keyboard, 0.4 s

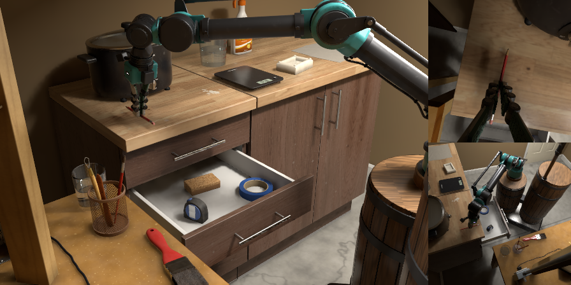R -235 527 1284, -15 97 19, 78 0 62, 5. Camera 1441, -1 45 89, 100 2 0

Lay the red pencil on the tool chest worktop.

> f10 w1 x5
